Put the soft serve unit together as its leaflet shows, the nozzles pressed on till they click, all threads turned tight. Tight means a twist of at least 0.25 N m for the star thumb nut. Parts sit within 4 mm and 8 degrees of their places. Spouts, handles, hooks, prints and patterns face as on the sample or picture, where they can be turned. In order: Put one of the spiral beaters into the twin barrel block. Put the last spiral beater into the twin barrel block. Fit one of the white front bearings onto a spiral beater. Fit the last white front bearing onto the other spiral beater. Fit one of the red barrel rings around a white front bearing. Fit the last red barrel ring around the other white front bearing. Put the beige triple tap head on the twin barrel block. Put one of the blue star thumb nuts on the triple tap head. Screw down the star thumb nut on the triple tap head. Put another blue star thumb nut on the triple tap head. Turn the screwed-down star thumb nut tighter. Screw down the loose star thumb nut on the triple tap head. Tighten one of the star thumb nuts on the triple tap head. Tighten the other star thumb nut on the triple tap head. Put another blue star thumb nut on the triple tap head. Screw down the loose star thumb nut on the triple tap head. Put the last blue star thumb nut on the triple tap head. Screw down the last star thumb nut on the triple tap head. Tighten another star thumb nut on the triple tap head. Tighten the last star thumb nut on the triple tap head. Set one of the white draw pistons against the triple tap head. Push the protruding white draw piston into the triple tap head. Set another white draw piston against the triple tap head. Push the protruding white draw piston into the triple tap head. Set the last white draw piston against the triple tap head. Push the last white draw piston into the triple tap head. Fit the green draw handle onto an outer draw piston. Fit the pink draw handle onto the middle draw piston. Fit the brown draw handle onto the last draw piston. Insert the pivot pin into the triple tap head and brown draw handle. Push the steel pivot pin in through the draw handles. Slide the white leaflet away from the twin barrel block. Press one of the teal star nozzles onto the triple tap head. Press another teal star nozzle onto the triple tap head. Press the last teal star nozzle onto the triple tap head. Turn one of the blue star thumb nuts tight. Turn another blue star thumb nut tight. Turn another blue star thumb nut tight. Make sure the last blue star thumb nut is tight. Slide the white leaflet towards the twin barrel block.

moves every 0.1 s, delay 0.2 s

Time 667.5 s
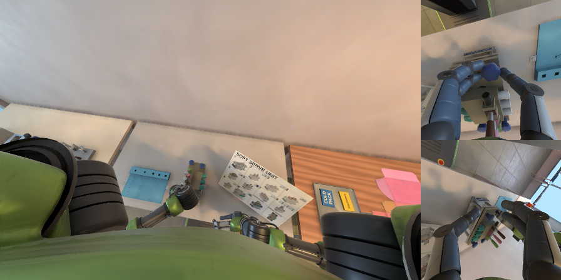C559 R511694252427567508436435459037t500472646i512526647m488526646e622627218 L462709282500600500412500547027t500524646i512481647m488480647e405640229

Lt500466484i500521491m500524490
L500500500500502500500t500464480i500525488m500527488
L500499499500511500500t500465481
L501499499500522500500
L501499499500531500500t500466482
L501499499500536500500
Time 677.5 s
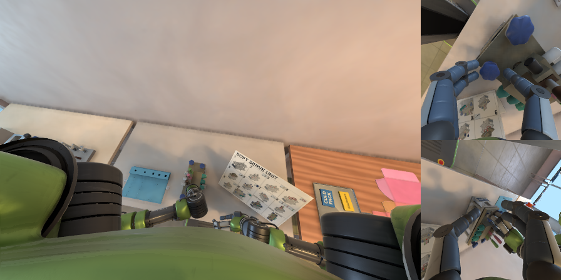C559 R511694252427567508436435459037t500472646i512526647m488526646e621627218 L480709282500600500456500590042t500530645i512471646m488471646e405644244

Li500511500
Lt500489500i500510500m500510500
Lt500494498i500505498m500504498
Lt500482492i500515494m500514494
Lt500471484i500524489m500523489
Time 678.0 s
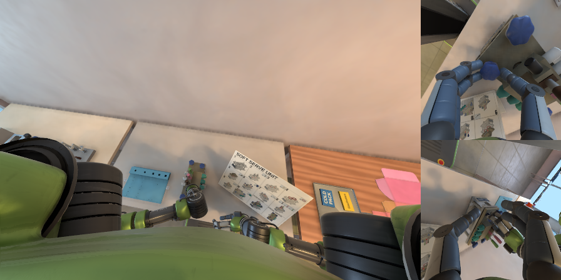C559 R511694252427567508436435459037t500472646i512526647m488526646e621627218 L480709282500600500456500590027t500522646i512478647m488479647e405644244

Lt500476488i500520492m500519492
L500499500500503500500t500481491i500517493m500515494
L500499499500518500500
L500499500500534500500
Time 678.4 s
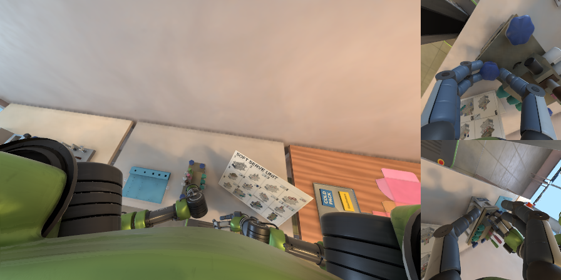C559 R511694252427567508436435459037t500472646i512526647m488526646e621627218 L480709282500600500456500590024t500520644i512478646m488480646e405644244

L499499500501548500500t500480491i500519493m500516494
L499499500501554500500t500476489i500521492m500518493
L499499500501556499500t500474487i500524490m500521491
L499499500500556500500t500473486i500525490m500522491
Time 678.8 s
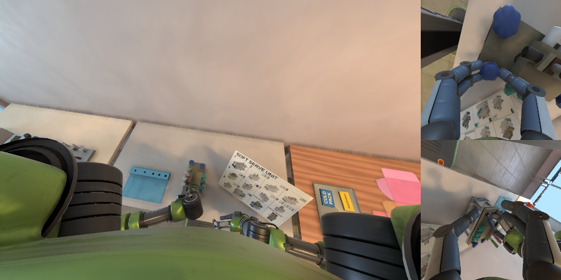C559 R511694252427567508436435459037t500472646i512526647m488526646e621627218 L480709282499600500491500600024t500520644i512478646m488481646e401641243

L498498500501552499500
L498498500501548499500
L498498501502541499500
L499498502502528499500
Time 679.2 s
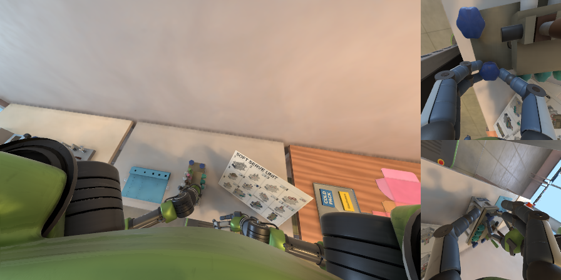C559 R511694252427567508436435459037t500472646i512526647m488526646e621627218 L480710282499600498547502588023t500520643i512479646m488481645e396636233

L499498502502516499500
hold
hold
hold
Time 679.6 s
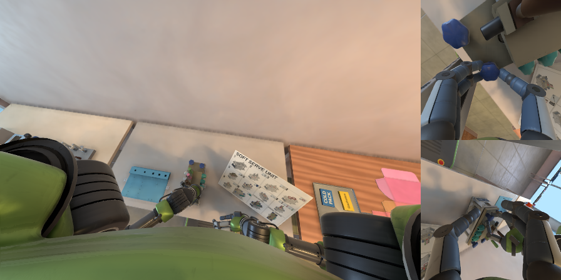C559 R511694253426567508436435458037t500472646i512526647m488526646e621627219 L480710283499600500570501571023t500520643i512479646m488481645e399634222

hold
L499500501500500500500
hold
hold
